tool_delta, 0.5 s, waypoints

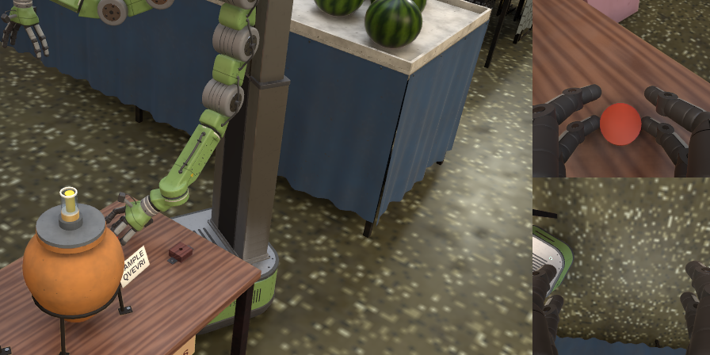R -719 1016 2134, -3 100 -6, -89 0 45, 126, tips 18 -74 147, 18 74 147, -18 74 147, -18 -74 147. L -341 1317 1554, -76 64 -11, -14 0 99, 43, tips 18 31 147, 18 -28 147, -18 -30 147, -18 29 147. Base. Camera 1344, 6 56 82, 99 -10 0

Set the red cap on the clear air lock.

R500500500 L520500483500500500492t500495500i500501499m500503500r500497499 B500500500
